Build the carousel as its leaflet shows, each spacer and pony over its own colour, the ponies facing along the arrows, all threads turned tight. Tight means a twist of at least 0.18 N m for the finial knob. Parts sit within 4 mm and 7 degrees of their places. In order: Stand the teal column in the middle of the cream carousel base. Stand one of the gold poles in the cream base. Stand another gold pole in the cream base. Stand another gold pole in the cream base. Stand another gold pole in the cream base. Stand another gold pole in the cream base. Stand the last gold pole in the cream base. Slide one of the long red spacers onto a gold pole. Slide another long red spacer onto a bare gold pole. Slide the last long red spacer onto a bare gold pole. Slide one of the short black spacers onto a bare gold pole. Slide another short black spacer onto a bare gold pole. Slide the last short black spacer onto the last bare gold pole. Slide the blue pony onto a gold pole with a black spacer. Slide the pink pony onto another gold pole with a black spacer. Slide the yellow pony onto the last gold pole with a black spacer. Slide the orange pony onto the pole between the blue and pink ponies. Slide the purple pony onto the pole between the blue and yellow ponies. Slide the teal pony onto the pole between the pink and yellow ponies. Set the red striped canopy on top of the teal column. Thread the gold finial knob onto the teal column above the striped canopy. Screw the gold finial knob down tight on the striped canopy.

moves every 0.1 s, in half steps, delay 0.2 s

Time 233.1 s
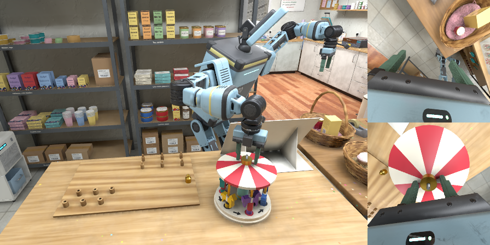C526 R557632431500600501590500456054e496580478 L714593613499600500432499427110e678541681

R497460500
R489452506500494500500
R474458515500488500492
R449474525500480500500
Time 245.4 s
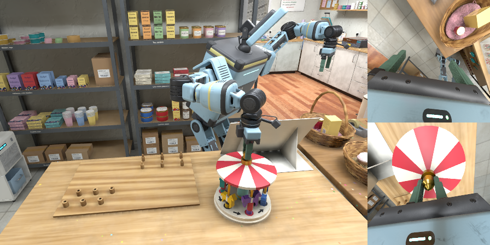C526 R556627431501600500480501402027e496576479 L713593613499600500432499427110e678541681

R504502495498602501500
R504502495498604501500
R504502495497604502500e502500499
R504502495497604502500
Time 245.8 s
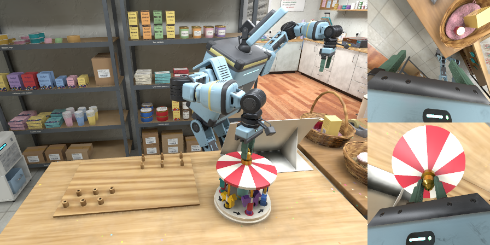C526 R557627431501600501417501445027e496576478 L713593614499600500432499427110e678541681

R501500494498604501500
R501500494497604502500
R501500494497604502500e503500498
R501502494497604502500
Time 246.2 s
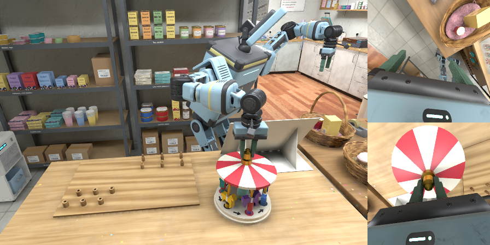C526 R557627431501600501402501520027e496576479 L713593614499600500432499427110e678541681

R501500494500604503500
R501500494500602503500e503502498
R499502496500602503500
R500502497498602501500
